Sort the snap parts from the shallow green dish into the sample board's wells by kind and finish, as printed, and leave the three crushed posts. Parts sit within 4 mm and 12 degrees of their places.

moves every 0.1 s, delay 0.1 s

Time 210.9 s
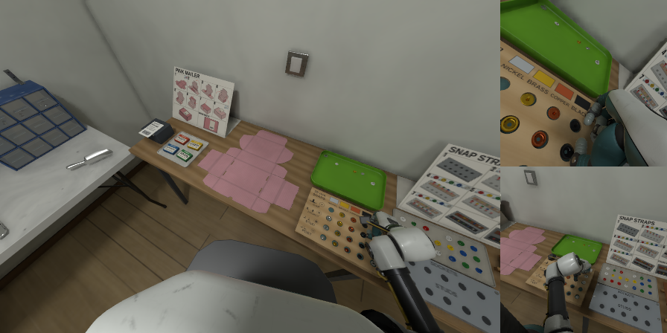C553 R614663302500600500554500584011t517528606i517565608m507544573r490539563l479539558e588613202

R529499549500498500500l500500501
R530498549500498499500r500501501
R529498549500498499500r500501501
R529498549500498499500
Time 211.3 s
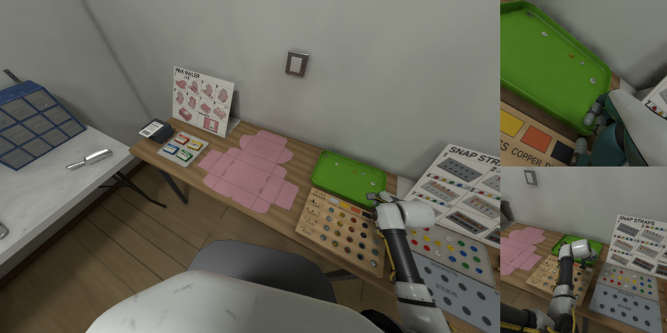C553 R626662322500600500552500586011t517528606i517565608m507544574r490539565l478539559e587619226

R529499548501498499500m500500501
R528499545501498499500
R525499540
R521500534500499499500
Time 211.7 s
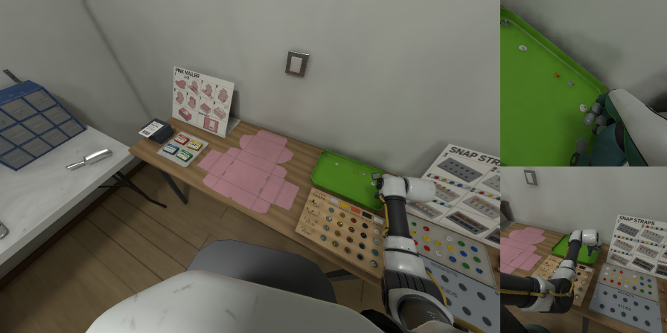C553 R638663342499600500549500587011t517528606i517565608m507544574r490540566l478539560e586615251

R514503524
R509505516
R504504506501500499500
R501501501
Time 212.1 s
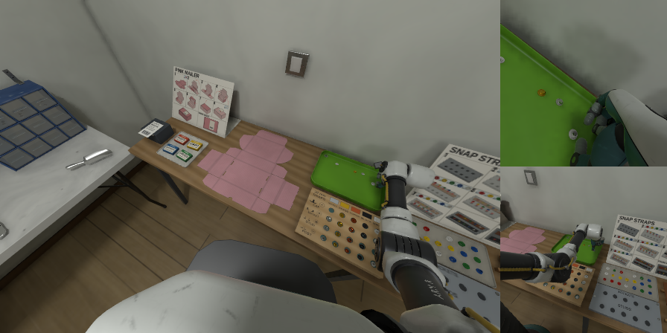C553 R645664353499600500548501588011t517528606i517565608m507544574r490540566l478539560e586607268

hold
hold
hold
R499503499
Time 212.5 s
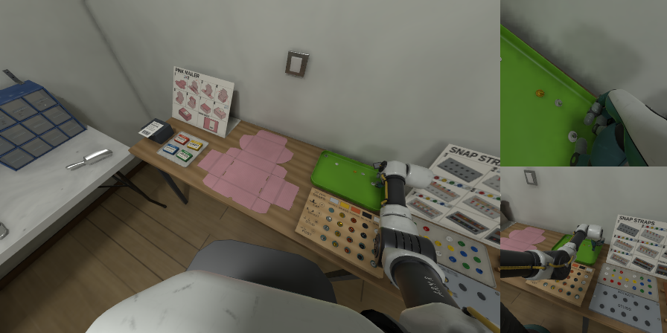C553 R646665354500600500548500588011t517528606i517565608m507544574r490540566l478539560e586606269

R498509499
R498513499
R498513499
R499510499
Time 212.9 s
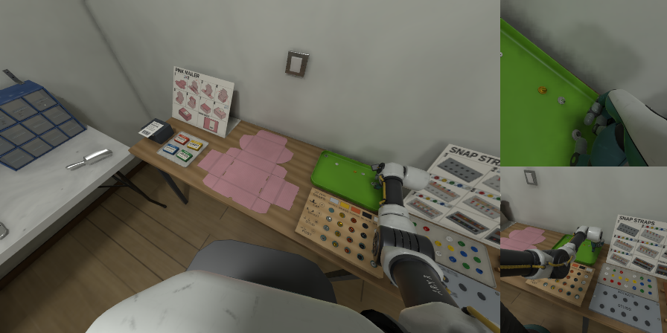C553 R646669354500600500548500588011t517528606i517565608m507544574r490540566l478539560e585606271

R498506499
R499501499
hold
hold
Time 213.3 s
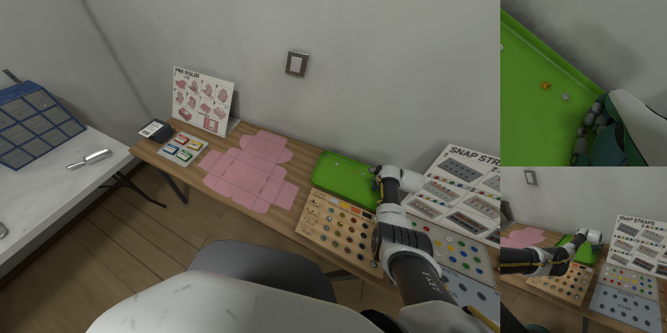C553 R646672354500600501548500588011t517528606i517565608m507544574r490540566l478539560e585605272

hold
hold
Rt500505500i500495500
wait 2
Ri500496500
Rt500501500i500496500
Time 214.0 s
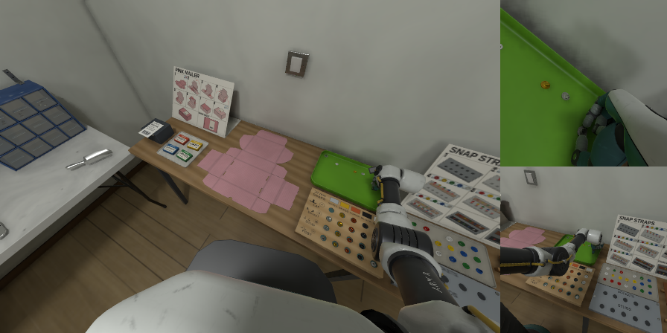C553 R646672354500600501548500588004t517533606i518561607m507544574r490540566l478539560e585605272

Rt500498500i500500501
Rt500500499i500499499m500500499r500500499l500500499
Rt501503498i501497498m500500497r500500497l501500497
Rt501505498i501495498
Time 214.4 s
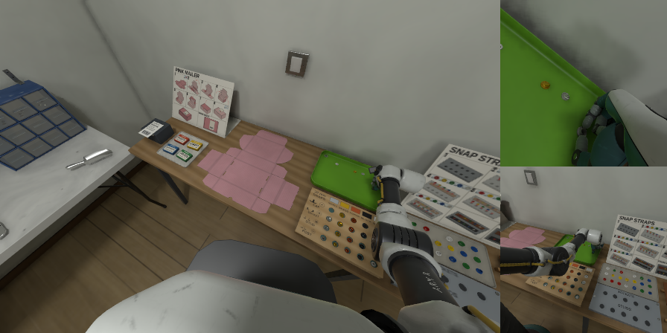C553 R646672354500600501548500588004t517532606i518559607m507544574r490540565l478539559e585605272

Rm500500497r500500497
Rm500500497r500500497l501501497
Rm500500497
Rm500500497r500500497
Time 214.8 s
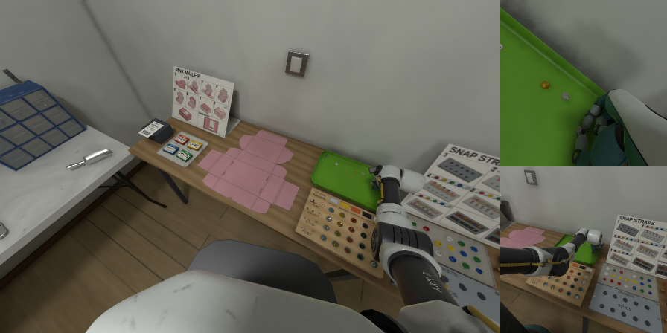C553 R646672354500600501548500588004t518533606i518559608m507544570r490540561l479540556e585605272

R498497499m500500497r500500497l500500498
R498490499
R498481498t500503498m500500497r500501498l500500498
R495475489500502499500t500502499i500497499l500501499
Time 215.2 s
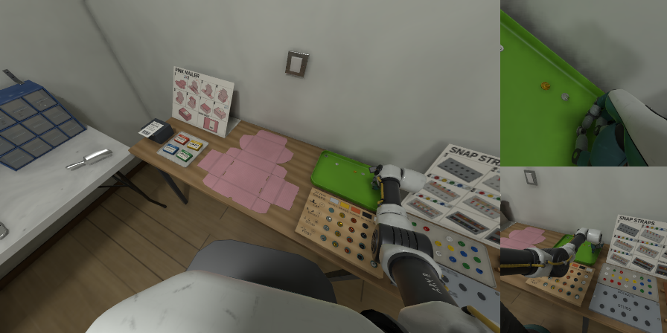C553 R645670354500600500548500588004t518533606i518559608m507544567r490540558l479540553e585606271

R490475477500504500500t500501499m500500499r499502500l500501500
R484482464500506500500m500500501r499501501l500500501
R479490454500508500500t500502499i501497498m500500502r500501502
R476498449500510501500i501496498r500500501
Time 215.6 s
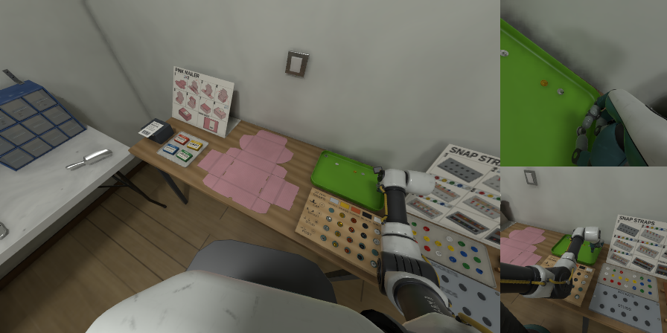C553 R641662344501600501553499585004t518533606i518559608m507544566r490542558l478541553e586613257

R476499447500510501500t500503498
R476499448499510501500i501495498m500500499r500500499l500501499
R476499448499510500500t500504498i501495497m500501498r500501498
R476499449500510500500m500500497l500501498
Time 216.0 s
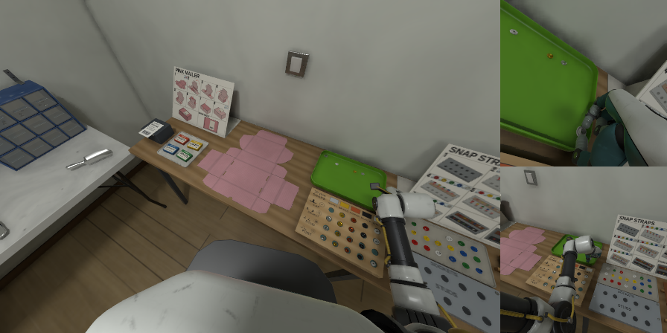C553 R631662322500600500565499576003t518533606i519559608m507544566r490542559l478541553e586619231

R476499448500510501500m500501498r500501498
R476499448499510501500m500500498
R477499448499510500500
R478500450500510500500
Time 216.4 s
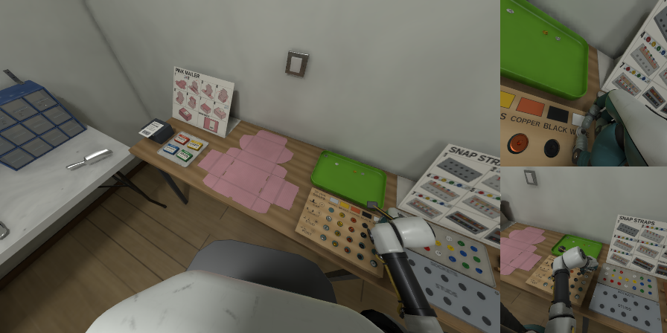C553 R622662301500600501575499566004t517533607i519559608m507545563r490543557l478541551e588615208

R478501452500509500500
R481503460499508501500
R484505469499506501500
R490508481499504500500
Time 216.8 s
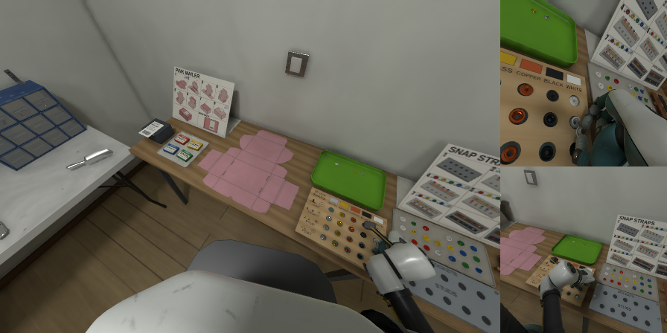C553 R614663283500600501583500556004t517533607i519559608m507545563r490543557l478541551e588606190

R495511492
R498508499
R499503501
hold
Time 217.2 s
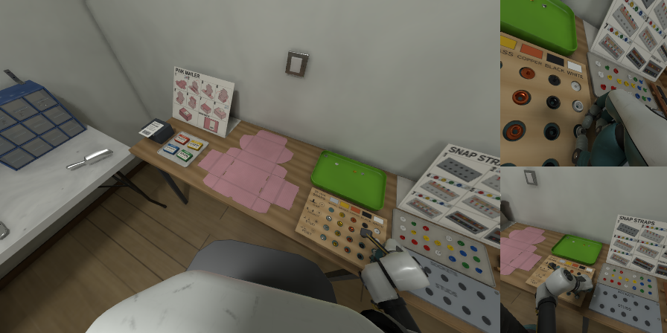C553 R612667279500600500584500554004t517533607i519559608m507545563r490543557l478541551e583607186

hold
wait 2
R500499502
R500500503
hold
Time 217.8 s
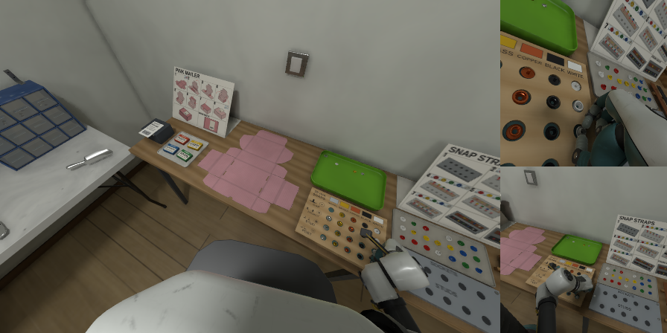C553 R612667279500600500584500554004t517533607i519559608m507545563r490543557l478541551e583607186

hold
hold
Rt500503499i500497499
R500500501t500501500i500499500
Rt500498500i500502500
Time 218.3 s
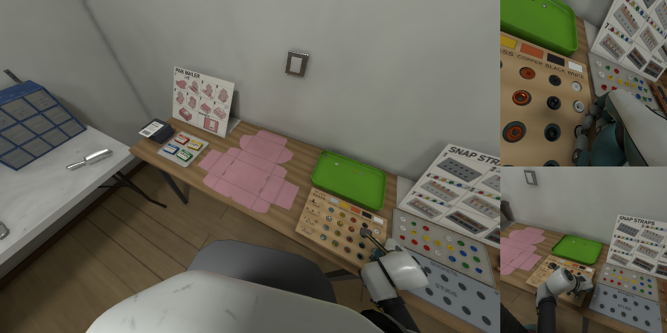C553 R612667280500600500584500554004t517533607i518559608m507545563r490543557l478541551e583608186

R499498502t500496501i500504500
R499492504t500495500i500506500
R498485509500499500500t500497500i499505500m500500502r500499501l500499501
R495486524500497500500t500499499m500499506r500498504l500499504
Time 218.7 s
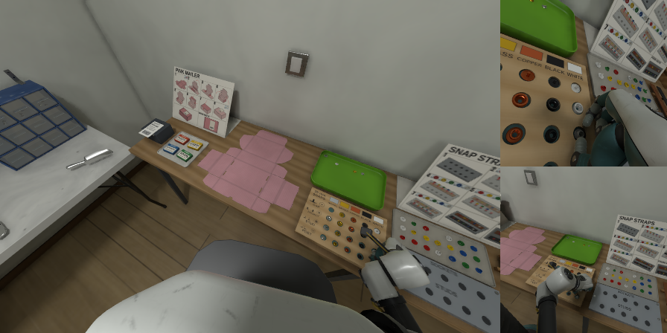C553 R613666280500600500584500554010t517529607i518563608m507545563r490543557l478541551e584607187

R493491539500496500500m500498507r500499504l500499503
R491495551500495500500m500499507r500499503l501499506
R490497556500494500500m499500505r500499505
R490498557500493500500m499501504r500499505l501499504
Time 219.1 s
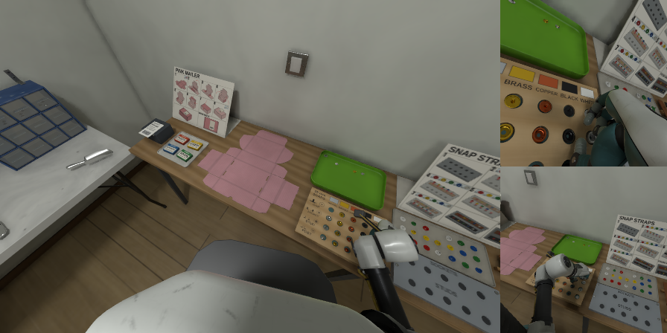C553 R610662296500600500580500559011t517528607i518565608m507543571r490541561l478540556e576619200

R490498556500493500500l500500502
R491497555500494500500
R491497555500494500500r500500501
R490498556501494500500
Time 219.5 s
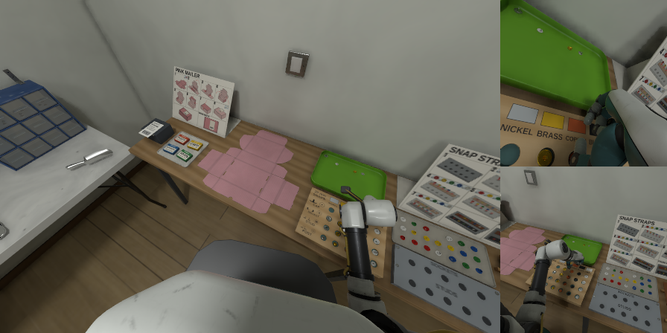C553 R606662319500600500575500567011t518528606i518566608m506544574r490540565l478539559e564629225

R490498556501494499500
R490497555501494499500
R491497554500494500500
R491497555501494500500
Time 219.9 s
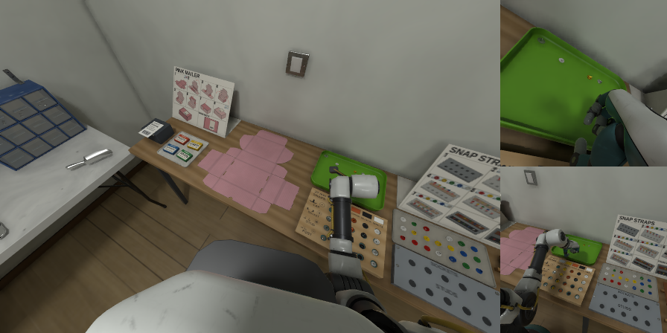C553 R603662342500600500568500573011t517528606i518566608m506544574r490540566l478539559e558628248

R491497555501494500500
R491497553501494500500
R491497552501494500500
R492497545501495499500
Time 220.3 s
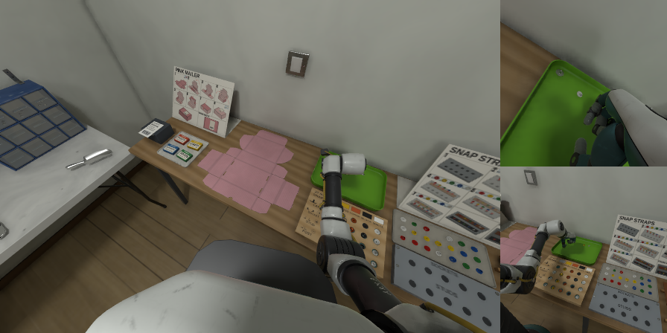C553 R599661365499600500562500579011t517528606i518566608m506544574r490540566l478539559e555620269

R493497539501496499500
R495497530501497500500
R497498521500497500500
R498498510
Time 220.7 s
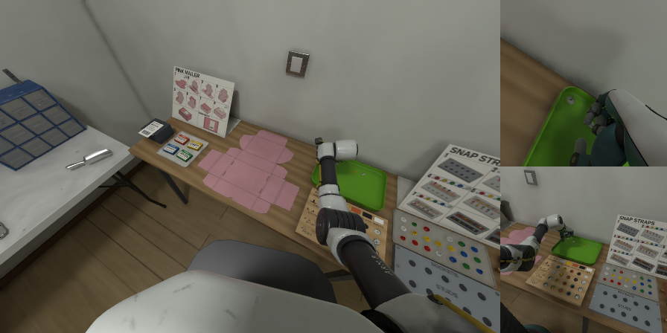C553 R597661379500600500557500582011t517528606i518566608m506544574r490540566l478539559e555609283

R498498503
hold
hold
hold
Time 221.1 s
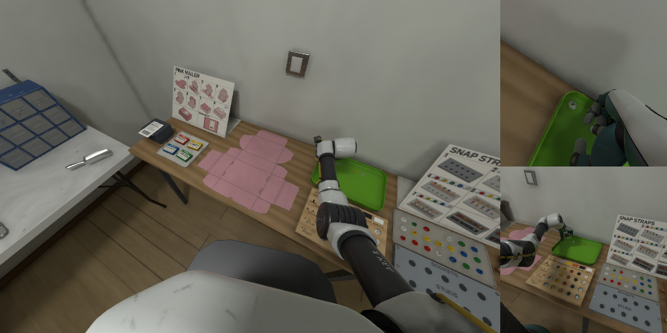C553 R597661381500600500556500583011t517528606i518566608m506544574r490540566l478539559e555606286

hold
hold
R499498498
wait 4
Rt513507502i500505503m500500505r500500501
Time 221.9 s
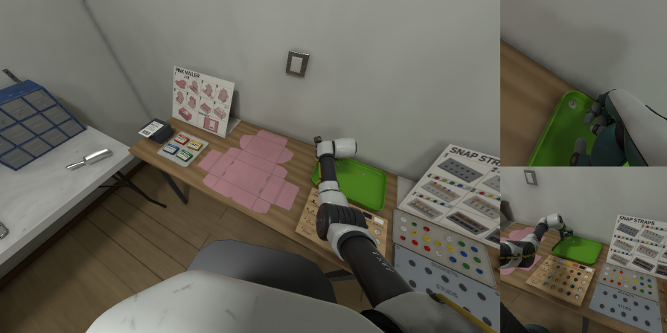C553 R597661381500600500556500583011t517528606i518566608m506544574r490540566l478539559e555607286

Rt535523500i497535509m499511532r499500517l500499506
Rt546541489i503561501m498554551r496527549l497508530
Rt536554475i506567486m498599530r493579547l487542544
Rt509555467i510544481m500599496r493599517l481574526
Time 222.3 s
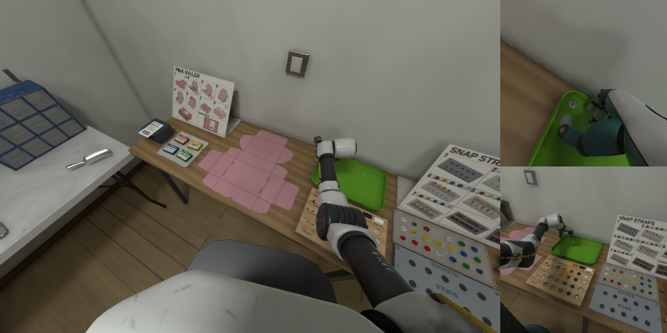C553 R597661381500600500556500583020t558555605i517612616m504570620r489548601l480541578e555607286

Rt490540475i508517489r496576488l483574498
Rt489521485i504504496m501512492l493541487
R499498498t493504498i502496503m500494505r500510491l499515489
Rt497492509i502488511m500449522r501480512l501496503
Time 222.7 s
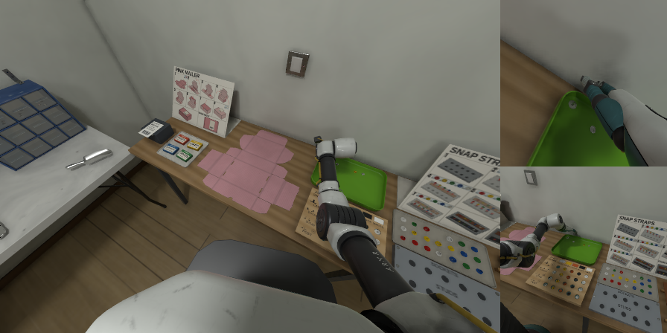C553 R597661381500600500556500583026t559603574i526641600m505649607r483639603l459617591e555607286

Rt490484517i503481515m500405498r505424512l507458514
Rt481479518i502478515m501404457r507399475l516423494
Rt479483511m502440442r506424442l516428462
Rt484492503m501483459l517462454
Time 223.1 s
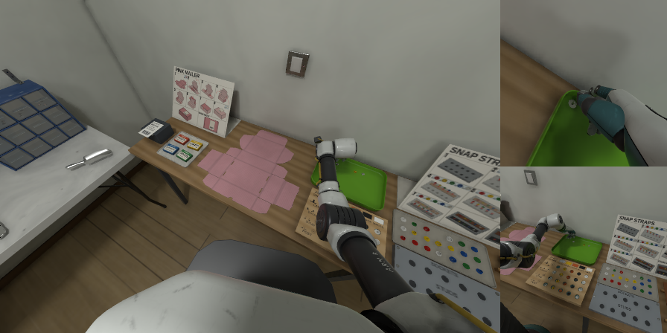C553 R597661381500600500556500583000t544586592i529619616m505545594r489549601l464555598e555607286

Rt493496502i500494503l507494471
Rt498497501i500495503m500500493l500500491
R498499500m500501495r500500498l500500497
R495502503t500498500m500501496l500500498
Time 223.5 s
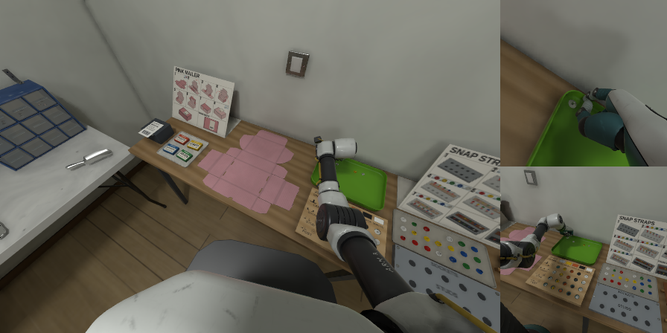C553 R597661381500600500556500583000t533579594i529611621m506539567r490538560l478537558e555607286

R492506505l500500498
R494509503
R497510500l500500498
R499508499
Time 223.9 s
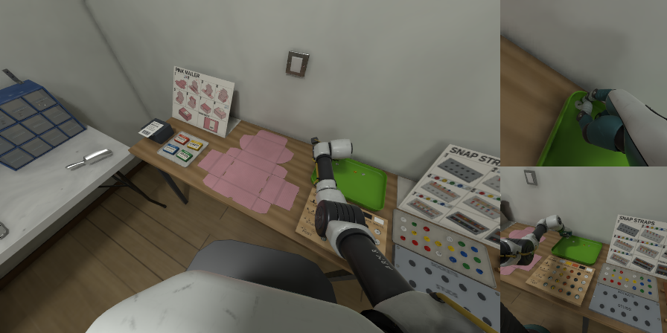C553 R595664382500600500556500583000t533578594i529610621m506540564r490537559l478537556e554605287

R499505499l500501499
R499501498
R498500495i500499500
R497500492500500500500
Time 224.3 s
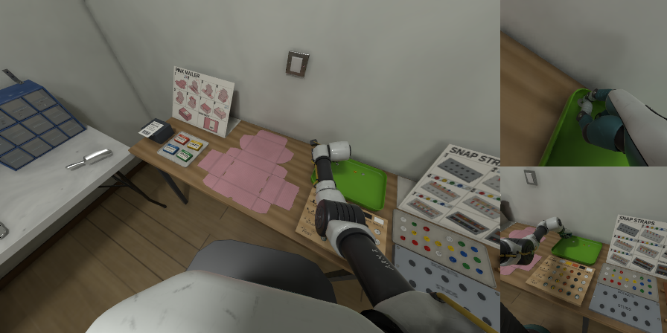C553 R595666382500600500556500583000t533578594i529611621m506540564r490537559l478538555e554605288

R496500489
R495499487
R495499485i500498501
R494499483i500497501
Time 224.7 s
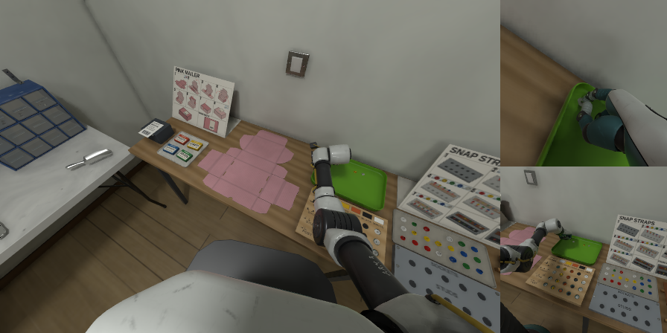C553 R594667378500600501556499583000t533578594i529611621m506540564r490537559l478538555e553610283

R494499483
R493499483i499497501
R494499484
R494499486i499498501
